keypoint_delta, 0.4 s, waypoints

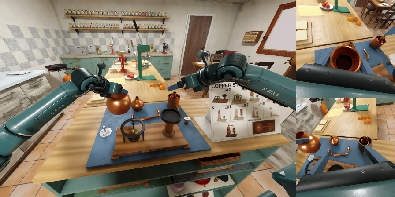R 149 192 436, -41 58 70, 86 0 51, 110. L -154 238 474, 26 58 77, 95 0 -32, 73. Base. Head -17 31. Camera 458, 0 51 86, 100 0 0

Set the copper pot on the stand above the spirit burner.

R500500500 L564472408496498499516499497 B500500500
